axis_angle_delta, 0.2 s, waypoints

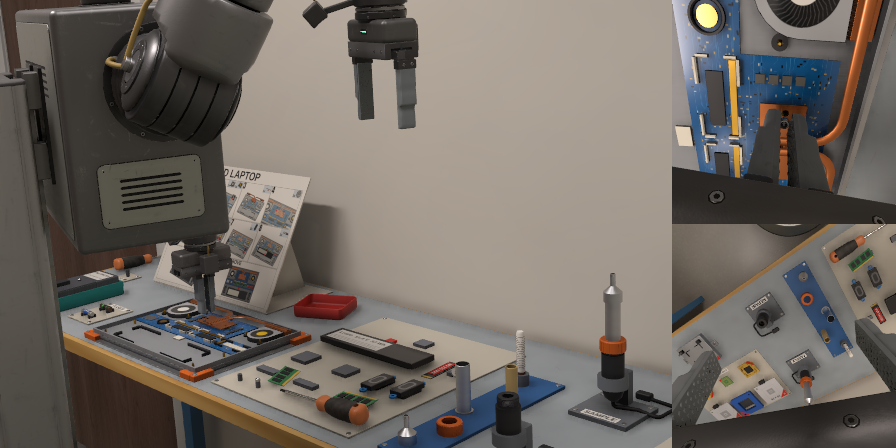R 369 -113 1291, 0 0 -100, 0 100 0, 110. L 297 625 846, 0 0 -100, 98 18 0, 8. Base. Camera -190 -1300 1457, 37 90 -23, 92 -39 -6

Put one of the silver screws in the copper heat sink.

right position: 0.0 -0.1 0.0
left position: 0.0 0.1 -0.2; rotation: 0.96 -0.24 0.12 0.3; gripper: 0.6
base: 0.0 0.0 0.0
